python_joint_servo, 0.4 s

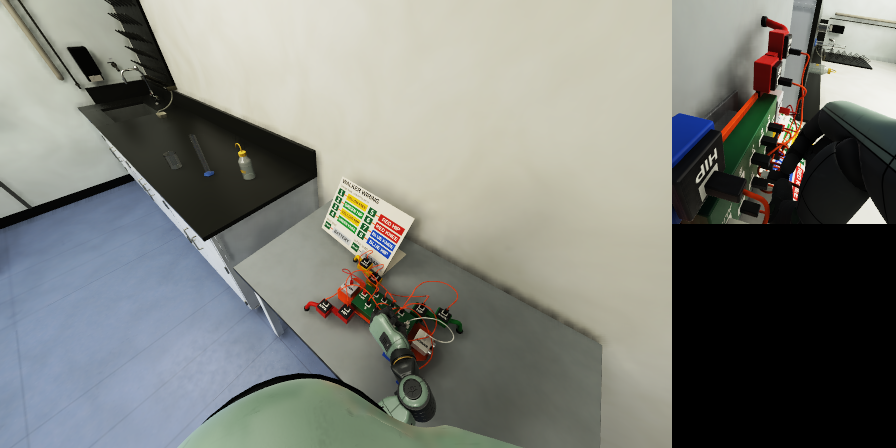R joints 81 -20 122 64 -69 -136, 327 -338 127, 47 -75 -47, 87 49 8, 1, tips 23 41 129, 25 69 130, 8 54 77, -14 51 69. Torso joints 685. Base. Head -24 44. Camera 105 -33 869, 66 -29 -69, -40 -92 0
arm.servo_j([1.419, -0.346, 2.138, 1.114, -1.212, -2.381])
arm.gripper.move(0.001)
arm.move_thumb(0.023, 0.041, 0.129)
arm.move_index(0.025, 0.069, 0.130)
arm.move_middle(0.008, 0.054, 0.077)
arm.move_ring(-0.014, 0.051, 0.069)
torso.move(0.685)
base.move(0.000, 0.000, 0.000)
head.move(-0.415, 0.767)

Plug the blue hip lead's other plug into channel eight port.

arm.servo_j([1.432, -0.357, 2.110, 1.124, -1.155, -2.417])
arm.move_thumb(0.023, 0.044, 0.128)
arm.move_index(0.025, 0.065, 0.128)
arm.move_middle(0.008, 0.054, 0.078)
arm.move_ring(-0.014, 0.051, 0.068)
